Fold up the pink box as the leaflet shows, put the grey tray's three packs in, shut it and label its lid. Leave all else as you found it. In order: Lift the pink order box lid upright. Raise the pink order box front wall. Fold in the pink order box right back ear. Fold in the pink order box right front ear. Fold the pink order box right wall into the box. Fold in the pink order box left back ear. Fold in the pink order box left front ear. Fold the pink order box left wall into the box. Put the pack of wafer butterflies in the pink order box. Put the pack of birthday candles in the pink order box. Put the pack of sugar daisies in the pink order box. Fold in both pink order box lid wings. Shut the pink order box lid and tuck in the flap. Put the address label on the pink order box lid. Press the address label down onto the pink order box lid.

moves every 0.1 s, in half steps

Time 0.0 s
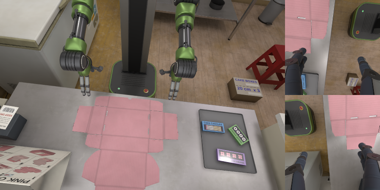C558 R447675372500600500497500400126t500425646i512574647m488574647e447588436 L554679375500600500503500600126t500575645i512426647m488426647e556593439

R499498502 L499498502
B504502498
B514507493
B525513488
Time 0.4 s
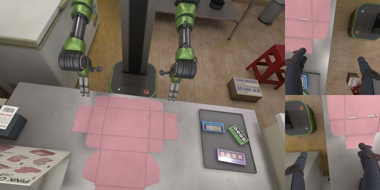C558 R446675370500600500495500400126t500425646i512574647m488574647e447588434 L553679372500600500505500600126t500575645i512426647m488426647e557593436

B529516485
B525514488
B513507494
R500494511 L500494511
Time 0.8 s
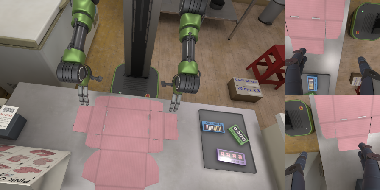C558 R448676359500600501492501400126t500425646i512574647m488574647e450588425 L555681358500600501508499600126t500575645i512426647m488426647e559592424

hold
hold
hold
hold
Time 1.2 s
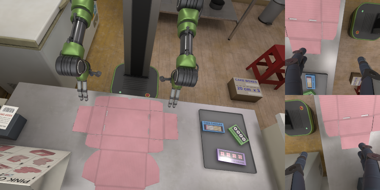C558 R446674364500600500492500400126t500425646i512574647m488574647e449589427 L553678363500600499508500600126t500575645i512426647m488426647e559593425

hold
hold
hold
hold
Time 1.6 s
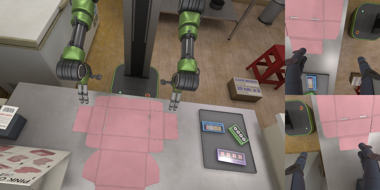C558 R447675362500600500493500400126t500425646i512574647m488574647e450588426 L554680360500600500507500600126t500575645i512426647m488426647e559593424

hold
hold
hold
hold
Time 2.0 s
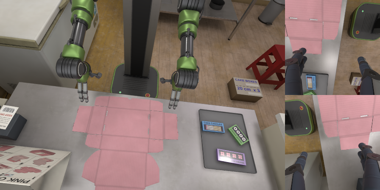C558 R447675363500600500492500400126t500425646i512574647m488574647e449588426 L554679362500600500508500600126t500575645i512426647m488426647e559593425

R499500457474470495500t500503500i500497500m500497500 L486500458478474513500
R499498416450438492500t500512500i500489500m500489500 L470494420458446527500
R498478390431408489500i500488500m500488500 L457472392447420540500
R499454382426394493500t500511499i500489499m500489499 L452448382448408547500
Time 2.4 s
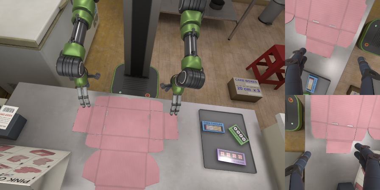C558 R447675352506598482516481403113t500435646i512564647m488564647e450590428 L550679352492598484486515598126t500575645i512426647m488426647e561594426

R498432386425388500500t500510499i500490499m500490499 L451422381457404552500
R498422392427386507500t500511500i500489500m500489500 L450406383466404556500
R498418397428386516500t500512500i500488500m500488500 L448400387471404560500
R499416401427386524500t500513500i500487500m500487500 L448398387474404563500
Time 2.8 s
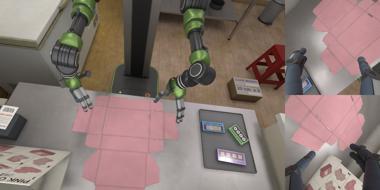C558 R448663332529584453569448449084t500449645i512550647m488550647e449594435 L542665330481587454431522569126t500575645i512426647m488426647e563595429

R499412406425390534500t500512500i500488500m500488500 L448398389475404566500
R501410413427396541500t500512500i500488500m500488500 L451398392477408566500
R502418426435412542500t500503500i500498500m500498500 L458408407480420559500
R502434443445432537500t500509499i500493499m500493499 L465426427484436548500
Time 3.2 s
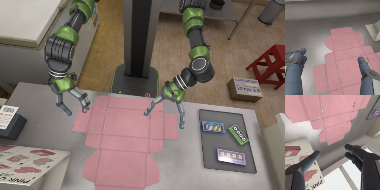C558 R448650318542571444589456512062t500460645i512539647m488539647e448595438 L535650313482574436404500527126t500575645i512426647m488426647e562596430

R501456464463458525500t500503500i500497500m500497500 L479452454490458533500
R501476481480478514500t500505500i500495500m500495500 L488474476
Rt500505500i500497500m500497500
Rt500517496i500488498m500488498
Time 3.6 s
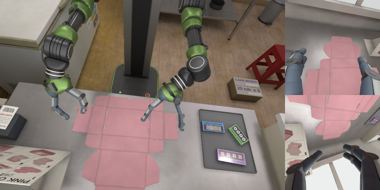C558 R448646315545568442590466529051t500466645i512535646m488535646e448596439 L532645309483570431401490514126t500575645i512426647m488426647e561596431

Rt500504500i500497500m500497500
Rt500497501i500500501m500500501
hold
hold
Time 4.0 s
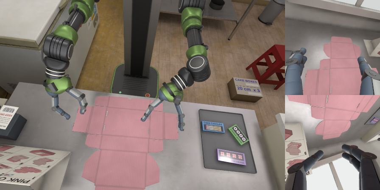C558 R449646315545568442590466529048t500467646i512532647m488532647e448596439 L532645309483570431401490514126t500575645i512426647m488426647e561596431

R500498504i500501500m500501500 L500498504
R500496506 L500496504
hold
hold
hold
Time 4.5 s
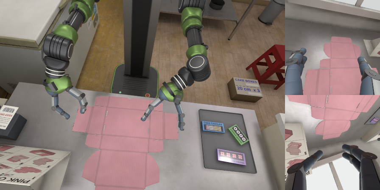C558 R448645315544568442590466529049t500466646i512533647m488533647e448596439 L532645309483570431401490514126t500575645i512426647m488426647e561596431

hold
R501500503
R501506503 L499504502
R501514503e500514496 L499514502e500514496
R499528502e500528496 L499528504e500530496
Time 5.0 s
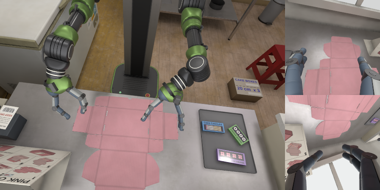C558 R449647315545568442590466529049t500466646i512533647m488533647e448596439 L532646309483570431401490514126t500575645i512426647m488426647e561596431

R499542502e500544496 L501542503e499546497
R499556502e500552496 L501556503e500552496
R499568502e500554494 L501568503e500554494
R501566503e500556496 L499568502e500554494
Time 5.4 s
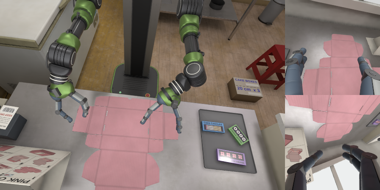C558 R448656315545568442590466529049t500466646i512533647m488533647e448604439 L532655309483570431401490514126t500575645i512426647m488426647e561604431

R501562503e500556496 L499562502e500556496
R501558503e500556496 L499558502e500556496
R501554503e500556496 L501554503e500556496
R499554502e500556496 L501554503e500556496
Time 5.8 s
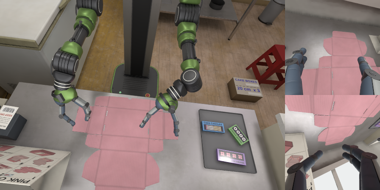C558 R449665315545568442590466529049t500466646i512533647m488533647e448613439 L532665309483570431401490514126t500575645i512426647m488426647e561613431

R499556502e500556496 L501556503e500556496
R499558502e500556496 L501558503e500556496
R499556502e500556496 L499556502e500556496
R501554503e500556496 L499554502e500556496
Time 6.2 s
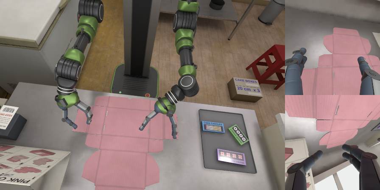C558 R448674315545568442590466529049t500466646i512533647m488533647e448622439 L532674309483570431401490514126t500575645i512426647m488426647e561622431

R501554503e500556496 L499554502e500556496
R501556503e500556496 L501556503e500556496
R501558503e500556496 L501558503e500556496
R499556502e500556496 L501556503e500556496
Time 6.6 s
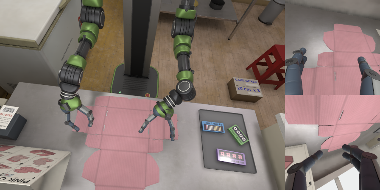C558 R449682315545568442590466529049t500466646i512533647m488533647e448631439 L532682309483570431401490514126t500575645i512426647m488426647e561631431

R499556502e500556496 L499556502e500556496
R499554502e500556496 L499552502e499556497
R499548502e500556496 L499548502e499558497
R501536503e499550497 L501536503e501552498
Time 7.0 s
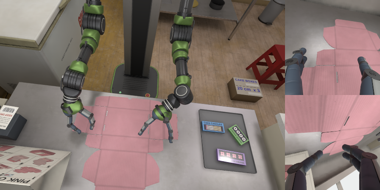C558 R448692315545568442590466529049t500466646i512533647m488533647e448640439 L532691309483570431401490514126t500575645i512426647m488426647e561640431

R501522503e499534497 L501524503e499536497
hold
hold
hold
hold
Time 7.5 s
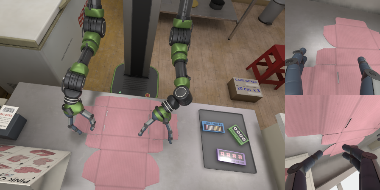C558 R449693315545568442590466529049t500466646i512533647m488533647e448644439 L532693309483570431401490514126t500575645i512426647m488426647e561644431

R501520498 L500518500
R501540496 L503538499
R503558497 L503556499500498500500
R503562497 L503560499
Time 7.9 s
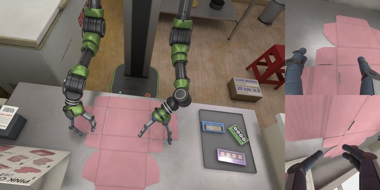C558 R449698315545568442589466529049t500466646i512533647m488533647e448644438 L533698309483570431401490514126t500575645i512426647m488426647e561644430

R503546499498500499500 L502546501
hold
hold
R499502504
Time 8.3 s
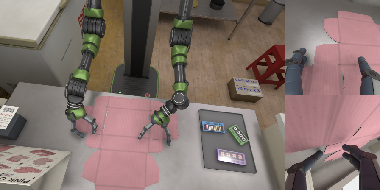C558 R449704314545567441589466529049t500467646i512533647m488533647e448643437 L533703308484570431401490513126t500575645i512426647m488426647e561643429

Rt500499500
hold
hold
hold
R502502522t500498500 L501500520
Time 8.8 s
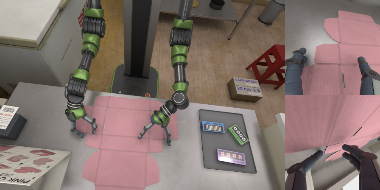C558 R449704314545567441589466530049t500467645i512533647m488533647e448643437 L533704309484570430401490513126t500575645i512426647m488426647e561643429

R504502542 L504500542
R504502568 L504500563500502500500
R504502585t500498500 L503500578
R505502596503502499500t500498500 L503500584500504500500
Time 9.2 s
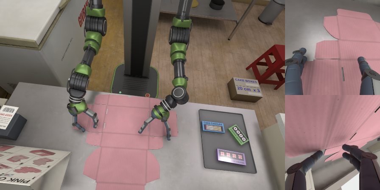C558 R449704323545567441590467530049t500466645i512533647m488533647e449647445 L533704317483570431401491514126t500575645i512426647m488426646e562647437

R506502598503504499500 L504500587
R505502600 L503500589
R505504600500504500500t500498501 L503500589499504502500
R503504599 L501500588
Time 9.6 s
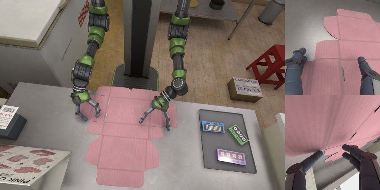C558 R450704338543567440590467528050t500466645i512533647m488533647e450651460 L534704331482570431402491516126t500575645i512426647m488426647e562651450

R504504598501504498500 L502500586
R504504585 L502500575502502501500
R504504570 L501500560502502501500
R502504546 L500500539
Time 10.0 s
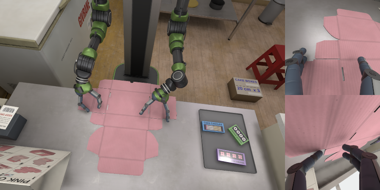C558 R450704350543567439590467526050t500466646i512533647m488533647e452653473 L534704342481570431402491517126t500575645i512426647m488426647e562653462

hold
hold
R502504507t500498500 Lm500501500
hold
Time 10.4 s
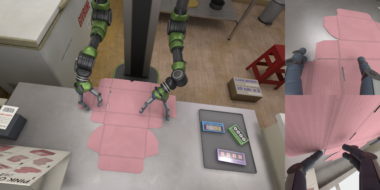C558 R450704352543567439590466526050t500466646i512533647m488533647e452653476 L534704343481570431402491517126t500575645i512426647m488426646e562653464

hold
R502486505 L499482502m500501501
R500472500501498496500 L495466507502500501500
R497466473504490484500 L468460533517502494500
R492468441507478471500t500501500 L437468566535504487500
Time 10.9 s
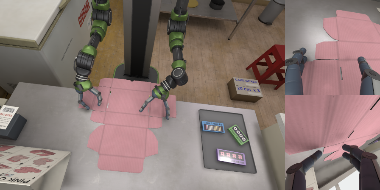C558 R450701352545567441589464527051t500464646i512533647m488533647e452653475 L533700344481572433402491517126t500575645i512426647m488426647e562653465

R489476417507468458500 L413484596549504482500
R485480404507460452500 L402496608557502479500m500500499
R483482402504458448500 L400504614560500478500
R484480406503458448500 L399506616562498478500
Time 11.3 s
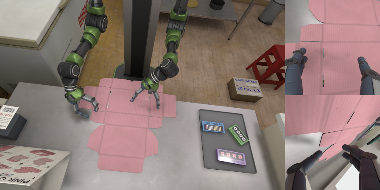C558 R450699340566558452575446538050t500465646i512533647m488533647e445650454 L521699358487587452402495518126t500575645i512426647m488427647e561653466

R485476413501462451500 L401510617559496479500m500499500
R488476425501468458500 L407516610556494481500
R491478443501478468500 L432530584542494486500
R496482460500486477500 L462542550522496491500
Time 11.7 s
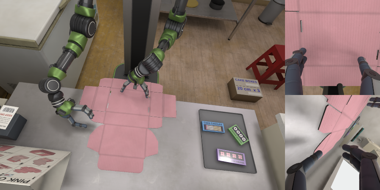C558 R448695326588537470548428551050t500465646i512533647m488533647e435638430 L504702377499599483401501514126t500575645i512426647m488426647e558653462

R500488478500492487500 L486540525503498499500
L497528514487500501500
L501518509478500502500
L503516510474500501500
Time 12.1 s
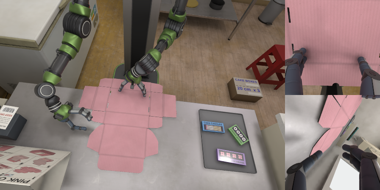C558 R448694323591532473542426552050t500465646i512533647m488533647e432632424 L502707379499598481401502513126t500575645i512426647m488426646e559653465

L502514507480500501500
L502510505487500500500
hold
hold
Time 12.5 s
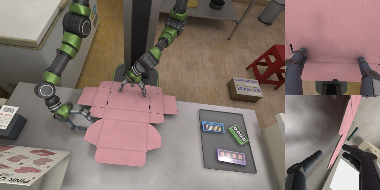C558 R448694323591532473542426552050t500465646i512533647m488533647e432632423 L502708380499596473401502513126t500575645i512425646m488426646e561653469

hold
hold
Lm500501500
R520498497
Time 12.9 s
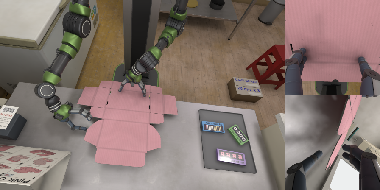C558 R448694323591532473542426552050t500465646i512533647m488533647e432632423 L502708380499596473401502513126t500576645i512426646m488426646e561653469

R558498488
R596496478 Lt500499501i500501501
R619496472
R607498478496500499500 L503498499503500499500m500502501
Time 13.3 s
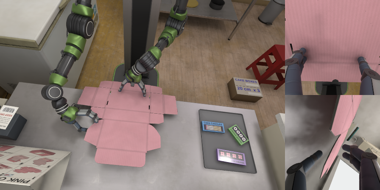C558 R459694320591532473542426552050t500465646i512533647m488533647e437633423 L502708380499596473401502513126t500575646i512426647m488426646e561653469

R571506493489498494500 L502484494505500498500t500499500
R535508504488498493500 L501476475511500498500i500501500
L498472444516500497500
Rt500501500 L496480426520500497500i500500499m500499500
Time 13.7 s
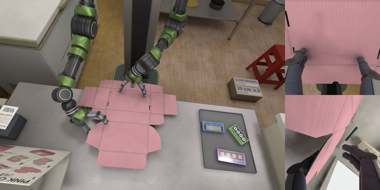C558 R467695319592529472540427556050t500465646i512533647m488533647e440634423 L502706378499597476401502513126t500575646i512427647m488427647e559653465

R500496504 L497496428518500498500
R502490507498500499500 L498514448513500499500t500501500
R504480512496498499500 L500524472i500499500
R505470521 L502526490500500500500
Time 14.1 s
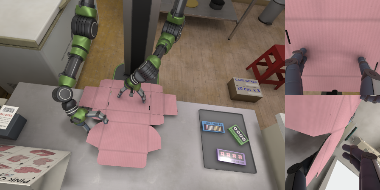C558 R467694320592528472539428557050t500465646i512533647m488533647e440635425 L501706368500599486401502513126t500576645i512426646m488426647e554651453

R506462530494496498500 L503526499489500500500
R506458536494496498500 L501526503477500500500t500498500
R507456543494494500500t500503499 L502524507465500502500
R506460541494494500500t500504499 L504522508463500501500m500502501
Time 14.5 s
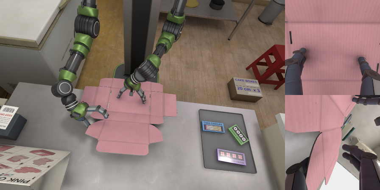C558 R468689324593526473538429559053t500463646i512533647m488533647e441640432 L501707368499598480401502513126t500576645i512426647m488424646e555652456

Rt500505499 Lt500498501m500504501
R504486517t500505499
Rt500506499 Lt500497502m500505502
Lm500506502
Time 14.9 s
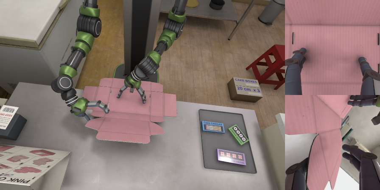C558 R469685328593526474536430562051t500464645i512533647m488533647e442642436 L501706368498594466401503513126t500577644i512426647m488423645e558653462

Lt500496502m500506503
Rt500505500 Lt500496502m500507503
R507494520498498499500t500501500i500504500m500504500 L504520506484498498500t500495502
R518488556493492497500t500500501 L505522510459498502500m500508503
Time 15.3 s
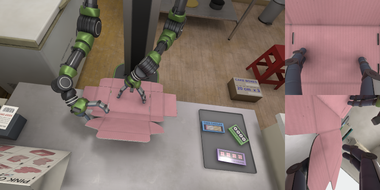C558 R469685329593526474536430562050t500466645i512533647m488533647e442642437 L501706368498594466401502513126t500577645i512426647m488423645e558653462

R525486588485488494500t500496500i500507500m500507500 L505522515437498502500m500509504
R523488609480486490500t500496500i500505500m500505500 L506522519429498501500
R517494613476486491500t500493500i500507500m500507500 L506522517431498502500t500494503m500511505
R511500609471486491500t500495500 L506524517440498501500m500511505
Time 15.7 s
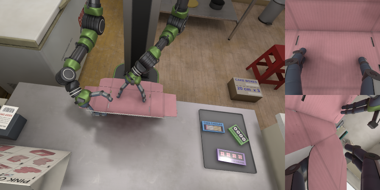C558 R472682343595520478530435570065t500457646i512540647m488540647e445648450 L501706369496577436401504511126t500577645i512426647m488423645e565653476

R505506600468488494500t500493500i500507500m500507500 L505524515451498499500m500512505
R505512594467492498500 L506524513462498499500t500493503m500513505
R506516586468496501500t500493499i500507500m500507500 L507522511470498500500m500513504
R507518577471498502500 L505522508477498498500m500514504
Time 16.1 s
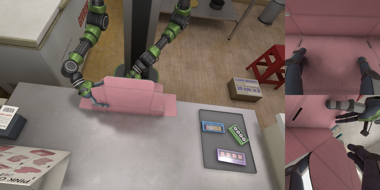C558 R473683358597515480525448582081t500449645i512547647m488547647e448652465 L501706370496559419401505509126t500577645i512426647m488423646e570653482

R507520567477500504500t500496500 L506522507485498499500t500492503
R507522556482502504500t500499500 L506520507493498497500m500514504
R505520543488502504500 Lt500491503m500515505
R504516529492502504500t500503501 L505520504
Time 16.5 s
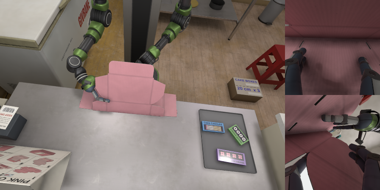C558 R473686367596515478526459587089t500443645i512550647m488550647e451653475 L501706370496552415401506509126t500577645i512426647m488424646e571652483

R502512518495502502500t500504501 Lm500515505
Rt500505501 Lt500490504
R500498494503500499500t500505500 L505518504
R498484471510498495500t500506500 L506516502506500496500m500516505
